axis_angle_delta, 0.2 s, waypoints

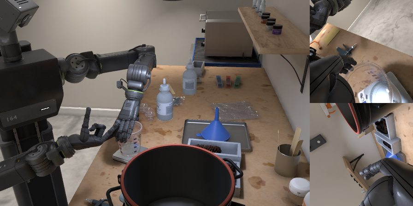R 481 124 1164, -5 62 78, 36 74 -57, 79, tips 12 -7 104, 20 86 106, 6 85 105, -9 34 55, -18 32 50. L 367 263 1014, -5 9 -99, -50 86 10, 81, tips 12 23 96, 18 -104 95, 3 -101 99, -10 -102 95, -24 -97 78. Camera 1178 -180 1575, -74 51 -44, 58 81 -3

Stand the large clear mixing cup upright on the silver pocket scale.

right position: 0.0 0.0 0.0; gripper: 7.9; thumb: 0.0 0.0 0.0; index: 0.0 0.0 0.0; middle: 0.0 0.0 0.0; ring: 0.0 0.0 0.0; little: 0.1 0.0 0.0
left position: 0.0 0.0 0.0; thumb: 0.1 -0.2 0.1; index: 0.0 0.3 0.2; middle: 0.0 0.0 0.0; ring: 0.0 0.1 0.0; little: 0.0 -0.1 0.0
